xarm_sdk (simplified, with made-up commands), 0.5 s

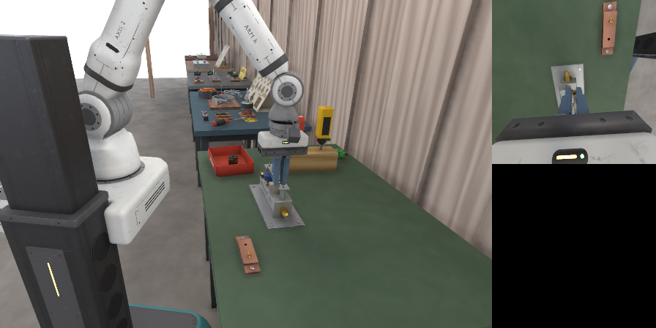R 54 -445 972, -1 1 -100, -32 95 1, 8. Base. Camera -617 -439 1310, 91 11 -41, 12 -99 2
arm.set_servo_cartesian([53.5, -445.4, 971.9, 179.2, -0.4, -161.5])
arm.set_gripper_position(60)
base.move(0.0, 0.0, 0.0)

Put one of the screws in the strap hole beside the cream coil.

arm.set_servo_cartesian([73.7, -456.6, 973.6, 179.4, -0.1, -161.5])
arm.set_gripper_position(1)
base.move(0.2, 0.0, 0.0)
